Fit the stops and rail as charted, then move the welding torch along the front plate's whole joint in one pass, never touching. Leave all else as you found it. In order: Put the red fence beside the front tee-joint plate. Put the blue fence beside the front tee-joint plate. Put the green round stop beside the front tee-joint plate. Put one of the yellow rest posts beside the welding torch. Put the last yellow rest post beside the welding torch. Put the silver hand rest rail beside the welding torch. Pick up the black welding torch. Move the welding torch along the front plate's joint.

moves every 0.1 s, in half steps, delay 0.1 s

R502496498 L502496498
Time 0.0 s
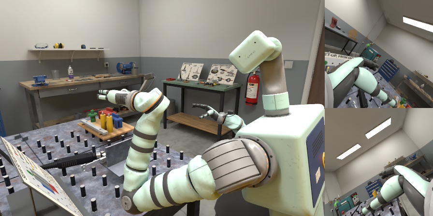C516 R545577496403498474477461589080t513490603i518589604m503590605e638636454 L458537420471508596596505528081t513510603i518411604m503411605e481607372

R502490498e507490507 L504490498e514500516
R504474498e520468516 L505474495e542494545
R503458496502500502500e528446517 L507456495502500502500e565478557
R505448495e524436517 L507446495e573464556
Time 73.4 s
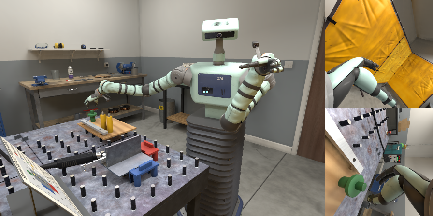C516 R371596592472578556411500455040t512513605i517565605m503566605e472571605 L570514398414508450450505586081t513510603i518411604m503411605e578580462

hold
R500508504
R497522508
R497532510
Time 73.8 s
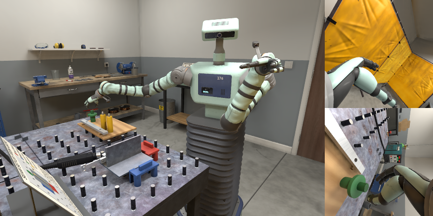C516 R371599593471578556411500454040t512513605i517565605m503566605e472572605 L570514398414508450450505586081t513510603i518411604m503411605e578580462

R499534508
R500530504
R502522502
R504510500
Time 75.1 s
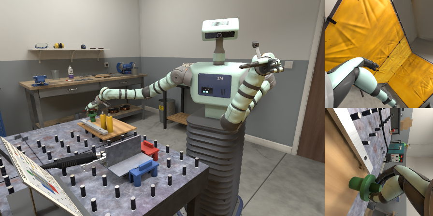C516 R370608594472577557411501455027t512520605i517559605m503559605e472575603 L570514398414508450450505586081t513510603i518411604m503411605e578580462

Rt500505500i500495500m500495500
Rt500505500i500495500m500494500
Rt500500499i500499500m500499500
Rt501505499i500497499m500498499
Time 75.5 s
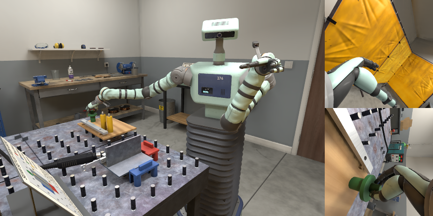C516 R370608594472577557411500455019t512523605i517554606m503555606e472575603 L570514398414508450450505586081t513510603i518411604m503411605e578580462

Rt501511497i500494498m500497498
Rt501514496i500492497m500495498
hold
Rt501513496i500491497m501494498
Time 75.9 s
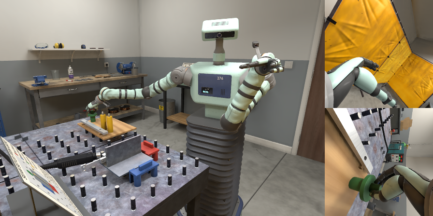C516 R370608594472577557411501455017t513524604i518554605m503555606e472575603 L570514398414508450450505586081t513510603i518411604m503411605e578580462

hold
hold
R504494500
R504490500
R502486502
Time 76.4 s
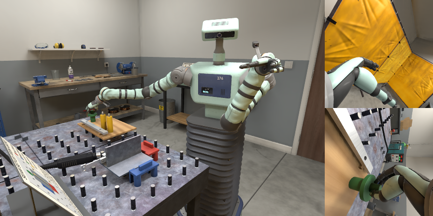C516 R370608594472577557411501455017t513524604i518553605m504555606e473575603 L570514398414508450450505586081t513510603i518411604m503411605e578580462

R502482502
R504478500
R504474500
R504470500
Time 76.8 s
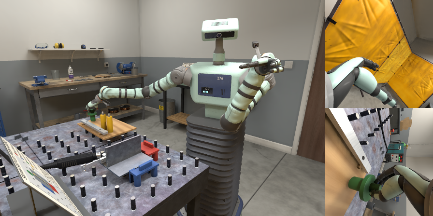C516 R370605594472577557411501455017t513524604i518553605m504555606e472574604 L570513398414508450450505586081t513510603i518411604m503411605e578580462

R504470500
R502472500
R502478500
R504484500
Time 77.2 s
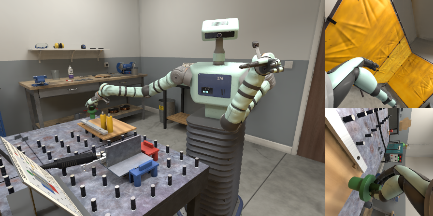C516 R370600594472577557411500455017t513524604i518553605m504555606e472572604 L570513398414508450450505586081t513510603i518411604m503411605e578580462

hold
hold
hold
R510490479500496500500
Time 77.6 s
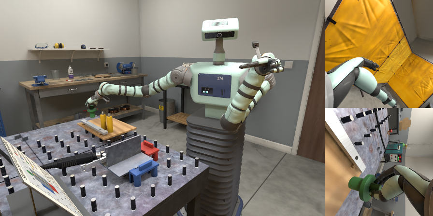C516 R370599594472577557411501455017t513524604i518553605m504555606e472572604 L570514398414508450450505586081t513510603i518411604m503411605e578580462

R518486451500492500500
R525480426500490500500
R531478410500488500500
R532476401500486500500
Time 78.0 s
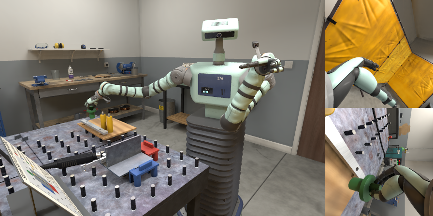C516 R375596579468577555414501449017t513524604i518553605m504555606e471574602 L570514398414508450450505586081t513510603i518411604m503411605e578580462

R534476399500484500500
R534476397500484500500
R534476397498486500500
R534476399498486498500
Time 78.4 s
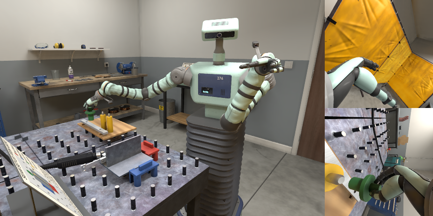C516 R381592556462577551420500439017t513524604i518553605m504555606e469577595 L570514398414508450450505586081t513510603i518411604m503411605e578580462

R534476399500486498500
R534476399500486500500
R536476401500484500500
R539476403500484500500
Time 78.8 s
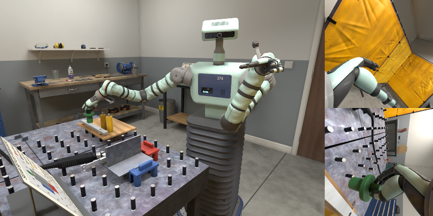C516 R387589537458577547426501432017t513524604i518553605m504555606e466578587 L570514398414508450450505586081t513510603i518411604m503411605e578580462

R541478404500486500500
R541476402500486500500
R543476402500486498500
R545476404498488498500
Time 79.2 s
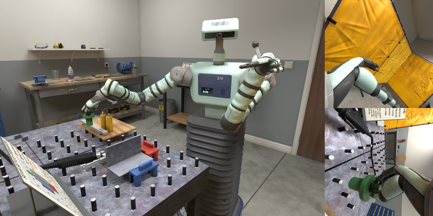C516 R395584515453577543434501425017t513524604i518553605m504555606e464579574 L570514398414508450450505586081t513510603i518411604m503411605e578580462

R545476406498488500500
R547476406500486500500
R549476405500486500500
R551476407500488500500
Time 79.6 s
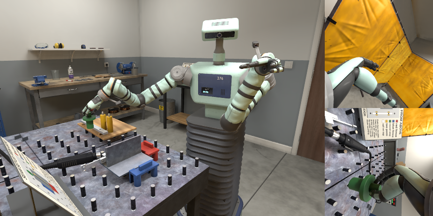C516 R406580491449577537443502418017t513524604i518553605m504555606e464578554 L570514398414508450450505586081t513510603i518411604m503411605e578580462

R551476409500488500500
R553476409498486500500
R553476409498486500500
R555476409500488500500
